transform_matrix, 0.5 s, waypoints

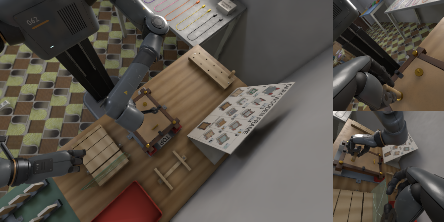R 541 -259 247, 1 1 -100, 49 87 1, 9, tips 17 28 108, 25 64 109, 6 44 75, -13 40 66. L 478 2 117, 0 -3 -100, 97 -25 1, 9, tips 18 -34 123, 25 -60 124, 6 -60 125, -14 -43 57. Base. Camera 751 -66 805, -22 26 -94, 68 73 4
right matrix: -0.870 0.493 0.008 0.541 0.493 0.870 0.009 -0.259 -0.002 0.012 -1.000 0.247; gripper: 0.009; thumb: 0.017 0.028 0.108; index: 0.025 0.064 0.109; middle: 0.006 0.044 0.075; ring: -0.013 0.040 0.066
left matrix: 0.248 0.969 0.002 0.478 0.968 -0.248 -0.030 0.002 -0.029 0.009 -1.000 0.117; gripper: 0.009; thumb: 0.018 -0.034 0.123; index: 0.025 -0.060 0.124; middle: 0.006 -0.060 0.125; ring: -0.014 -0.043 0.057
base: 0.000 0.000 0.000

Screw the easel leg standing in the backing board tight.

right matrix: -0.870 0.493 0.008 0.541 0.493 0.870 0.009 -0.259 -0.003 0.012 -1.000 0.247; index: 0.026 0.064 0.109; ring: -0.013 0.041 0.066
left matrix: -0.377 0.926 0.007 0.478 0.926 0.377 -0.003 0.002 -0.006 0.005 -1.000 0.117; gripper: 0.019; thumb: 0.018 -0.029 0.123; index: 0.025 -0.066 0.124; middle: 0.006 -0.064 0.125; ring: -0.013 -0.041 0.057
